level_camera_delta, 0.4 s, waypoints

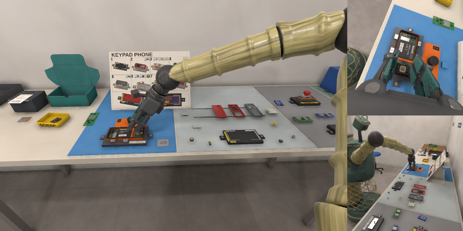R -151 398 540, -58 82 -3, -4 0 100, 37. Base. Camera 470, 0 56 83, 100 0 0

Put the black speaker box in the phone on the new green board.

R490507496500500501494 B500500500
